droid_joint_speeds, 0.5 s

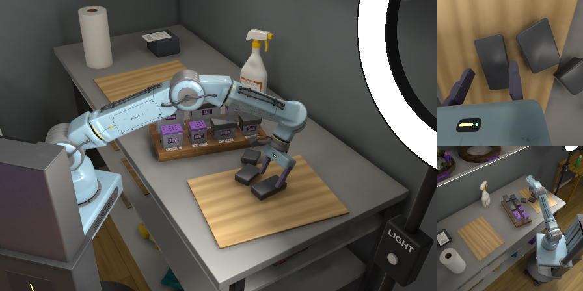R joints 68 59 -8 54 -44 112 -68, 208 -584 62, -34 32 -88, 67 75 1, 67. Torso joints 587. Base. Camera -869 -665 936, 79 17 -59, 23 -97 3

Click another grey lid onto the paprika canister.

[0.01, 0.06, 0.01, 0.03, 0.06, -0.13, 0.08, 0.07, 0.000, 0.000, 0.000, 0.000]
